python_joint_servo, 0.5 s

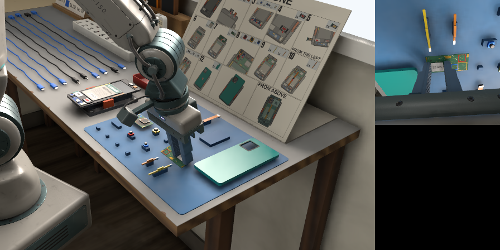R joints 33 1 -24 136 18 33 -53, 282 -274 18, 23 -7 -97, 31 95 1, 21. Torso joints 389. Camera -329 -668 509, 73 46 -50, 55 -84 3
arm.servo_j([0.567, 0.020, -0.426, 2.378, 0.306, 0.579, -0.922])
arm.gripper.move(0.021)
torso.move(0.389)

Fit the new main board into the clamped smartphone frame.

arm.servo_j([0.566, 0.012, -0.426, 2.374, 0.295, 0.589, -0.911])
arm.gripper.move(0.000)
